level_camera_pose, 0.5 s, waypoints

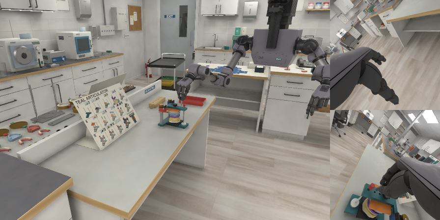R 112 456 1343, -18 96 -19, -61 -27 -74, 2, tips 15 36 124, 21 54 125, 5 53 125, -12 43 55, -28 40 51. L 793 436 1094, 0 100 0, 76 0 65, 96, tips 15 10 124, 26 -103 125, 5 -104 125, -11 -40 66, -27 -37 59. Base. Camera 650, 0 37 93, 100 0 0
R528614586482596481439473426002t500500500i500500500m500500500r500500500l500500500 L698609523500600500576500565096t500500500i500500500m500500500r500500500l500500500 B500500500

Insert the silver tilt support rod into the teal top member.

R528616586482596480439473426000t500509497i500495498m500493496 L698609524
